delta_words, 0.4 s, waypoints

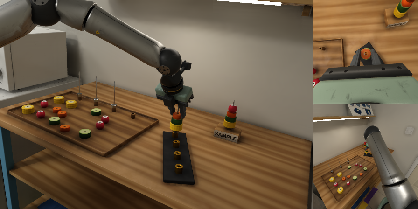R 103 350 845, 26 87 43, 86 0 -52, 30. Base. Camera 454, 3 36 93, 100 -8 0

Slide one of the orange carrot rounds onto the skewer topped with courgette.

R down 1 open 17 B500500500
